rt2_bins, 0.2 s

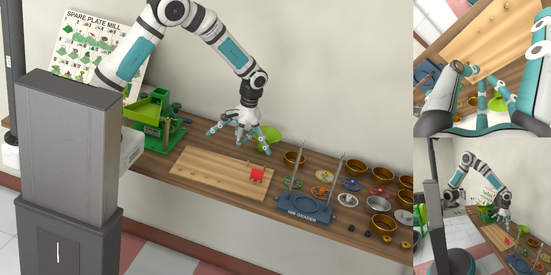R 417 -362 155, 0 1 -100, 100 3 0, 21, tips 0 -20 145, 111 -36 131, 11 14 145, -11 14 145, -107 -35 134. Base. Camera -1106 -655 1119, 82 22 -53, 34 -93 13

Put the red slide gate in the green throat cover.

0 127 116 126 128 127 129 210 128 128 128 128 128 128 128 128 128 128 128 128 129 128 129 128 128 128
